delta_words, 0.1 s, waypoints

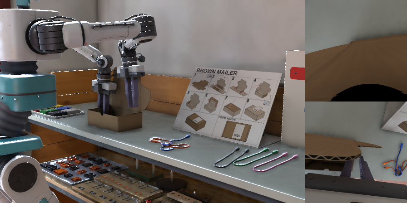R -83 281 1640, 7 99 -8, 70 -11 -70, 22. L -232 363 1790, -6 100 6, 70 9 -70, 24. Base. Camera 393, 0 16 99, 100 0 0

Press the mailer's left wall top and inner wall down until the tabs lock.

R left 2 tipaway 0 L left 1 down 1 tipleft 1 close 7 B500500500
